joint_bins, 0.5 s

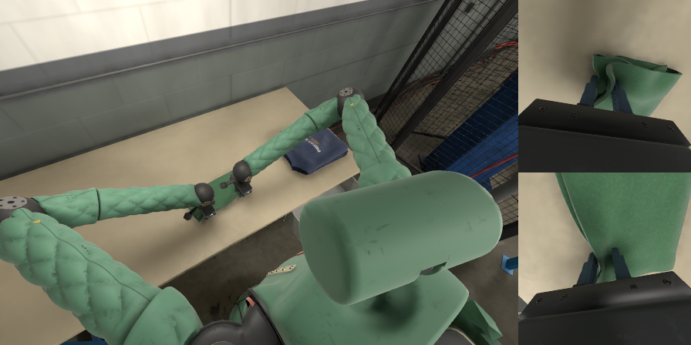R joints 85 38 -118 121 62 -65 -3, 594 -103 819, 11 1 -99, 99 8 11, 27. L joints 91 33 -126 122 -117 61 13, 579 84 819, 11 0 -99, 99 8 11, 26. Torso joints 757. Base. Camera 110 204 1828, 43 -37 -82, -54 -83 9

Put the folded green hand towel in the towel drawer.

128 127 128 127 129 127 128 38 128 127 128 127 130 128 126 39 128 128 128 128
